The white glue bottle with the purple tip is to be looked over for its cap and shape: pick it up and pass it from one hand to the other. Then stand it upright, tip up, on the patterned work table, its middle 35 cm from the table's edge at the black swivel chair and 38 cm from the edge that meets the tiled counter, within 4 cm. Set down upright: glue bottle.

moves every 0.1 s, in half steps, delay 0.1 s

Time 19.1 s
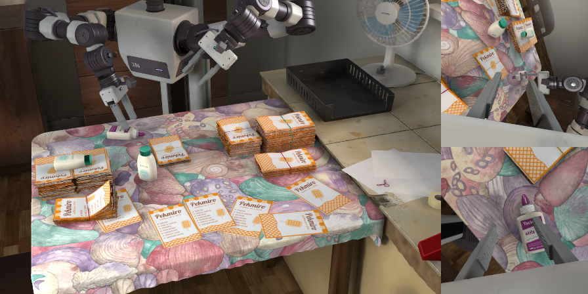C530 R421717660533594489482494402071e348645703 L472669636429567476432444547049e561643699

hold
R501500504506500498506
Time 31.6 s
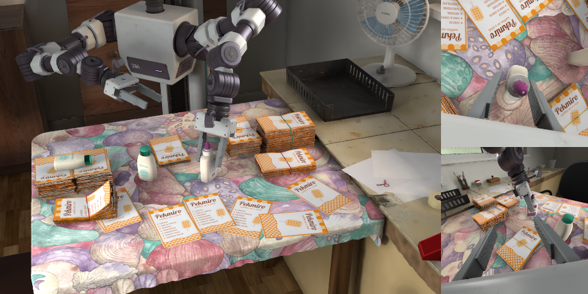C530 R446686636584528454457483411074e336680706 L486713589480592466414500551050e527624667

R499498503 L515414529
L515410529502500499508
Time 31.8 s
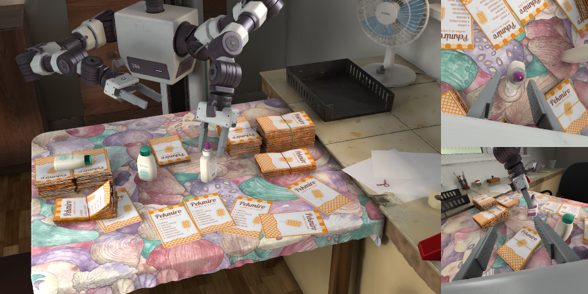C530 R446686637584528454457483411074e336680706 L487706592479592466414500551050e529620671

L514408527
L513412523
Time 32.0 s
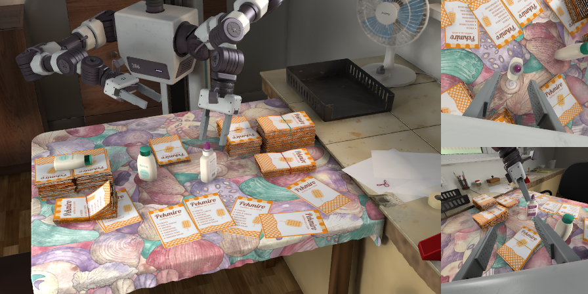C530 R446686637584528454457483411074e336680706 L489697595479592466414500551058e529616676

L509430518500500500500
L504456511
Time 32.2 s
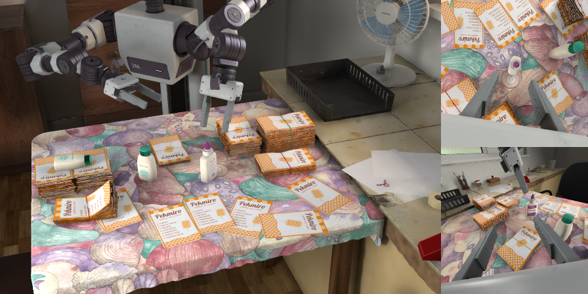C530 R446686636584528454457483411074e336680706 L490688597480592467414500551058e529612680

L502478506
L501492504500500500503
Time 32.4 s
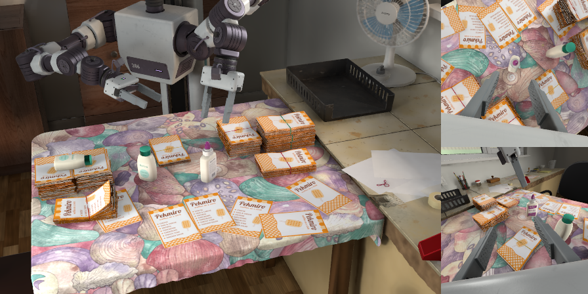C530 R446686637584528454457483411074e336680706 L491683598479592467414500551058e528610682

L499498503500500500503
hold
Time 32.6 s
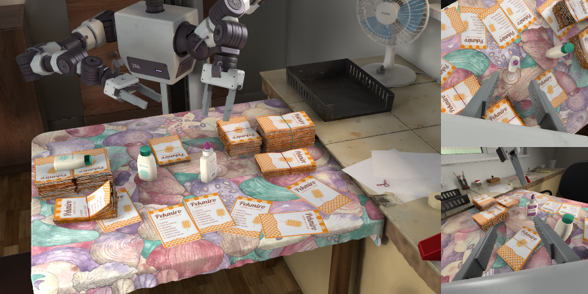C530 R446686636584528454457483411074e336680706 L491682598479592467414499551058e528610683

L499498503
hold
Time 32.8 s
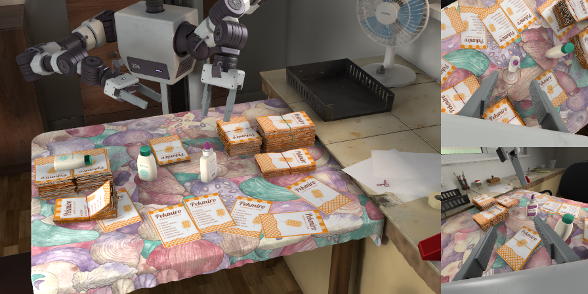C530 R446686636584528454457483411074e336680706 L491683598479592467414499551061e528610682

hold
hold
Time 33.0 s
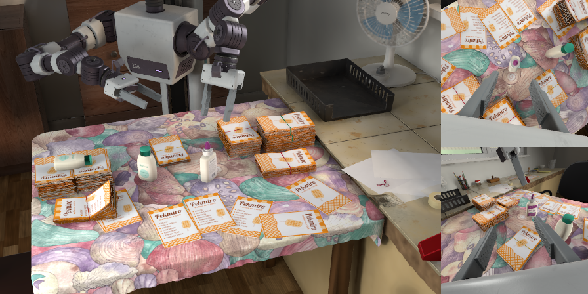C530 R446686636584528454457483411074e336680706 L491682598479592467414499551061e528610682

hold
hold
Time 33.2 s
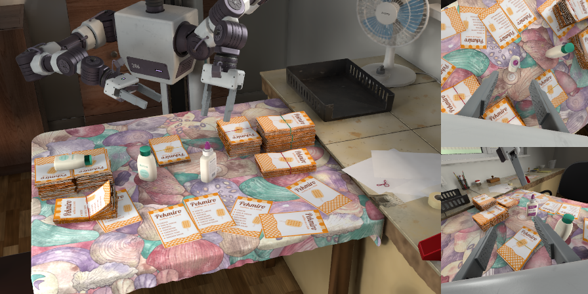C530 R446686636584528454457483411074e336680706 L491683598479592467414499551061e528610682

hold
hold
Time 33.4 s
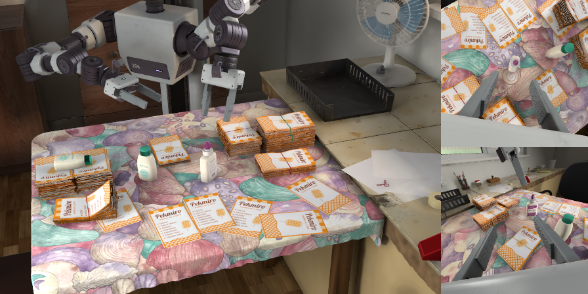C530 R446686636584528454457483411074e336680706 L491683598479592467414499551061e528610682

done
